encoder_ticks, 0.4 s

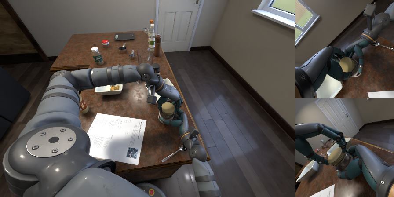R joints 12 4 -42 88 -135 19 -135, 430 171 971, 0 97 -26, 100 0 0, 65, tips 15 7 124, 21 87 125, 4 87 125, -12 87 122, -28 82 109. L joints 60 65 -65 114 81 -55 -6, 426 167 1024, 0 0 -100, -63 78 0, 54, tips 15 -12 124, 21 -81 125, 4 -82 125, -12 -75 121, -28 -77 109. Torso joints 833. Camera 116 50 1470, 51 39 -76, 61 -80 0
2180,2094,1572,3044,516,2259,514,65,15,7,124,21,87,125,4,87,125,-12,87,122,-28,82,109,2730,2791,1304,3343,2971,1419,1977,54,15,-12,124,21,-81,125,4,-82,125,-12,-75,121,-28,-77,109,833

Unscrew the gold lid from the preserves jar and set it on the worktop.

2179,2091,1574,3043,512,2260,514,50,16,44,118,21,65,123,4,76,124,-13,82,121,-28,82,109,2708,2733,1302,3487,2568,1214,2664,39,18,-40,119,20,-65,123,5,-71,123,-12,-72,120,-28,-77,109,833
